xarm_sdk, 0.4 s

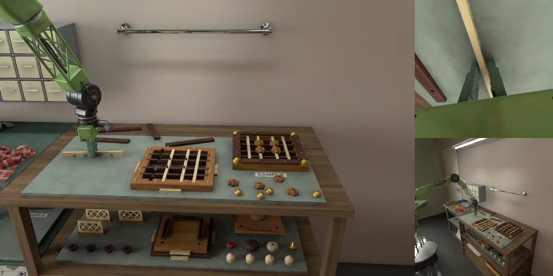R 958 132 10, 0 0 -100, -75 -66 0, 19. Base. Camera 352 -942 625, 69 59 -42, 64 -76 -1
arm.set_servo_cartesian([957.6, 131.7, 9.9, -179.9, 0.0, -48.7])
arm.set_gripper_position(159)
base.move(0.0, 0.0, 0.0)

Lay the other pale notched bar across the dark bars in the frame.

arm.set_servo_cartesian([957.7, 131.8, 10.0, -180.3, -0.1, -48.7])
arm.set_gripper_position(0)
base.move(0.1, -0.1, 0.0)
